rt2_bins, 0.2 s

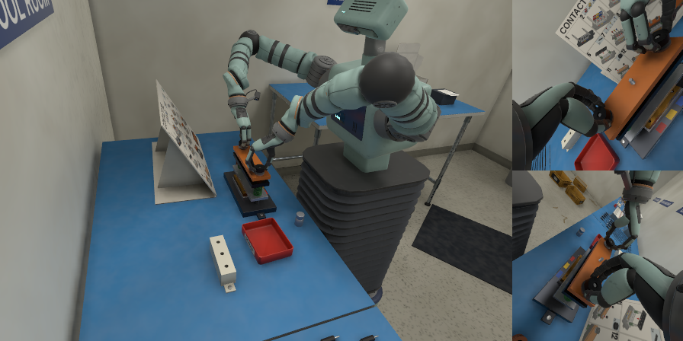R 436 -78 151, 0 -1 -100, 8 100 -1, 21, tips 14 23 104, 20 56 105, 5 57 104. L 434 82 151, -1 1 -100, -98 18 1, 20, tips 14 -24 104, 20 -56 105, 5 -57 105. Base. Camera 732 786 619, -32 -78 -53, -94 33 7

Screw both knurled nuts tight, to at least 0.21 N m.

0 127 129 128 129 129 55 237 127 127 129 129 129 128 128 128 128 128 129 128 128 128 54 237 127 136 132 128 124 130 128 125 130 128 128 128
